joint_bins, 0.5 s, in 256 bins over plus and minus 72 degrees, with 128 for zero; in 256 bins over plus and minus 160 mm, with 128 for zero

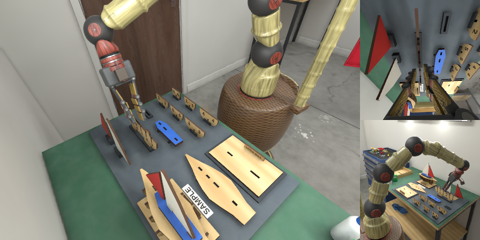R joints 11 19 24 75 26 73 -118, 648 -3 920, -6 44 -89, -99 -11 1, 20. Torso joints 51. Base. Camera 765 501 1361, -36 -63 -69, -85 52 -4

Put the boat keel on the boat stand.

127 129 132 130 128 121 125 39 128 128 128 128
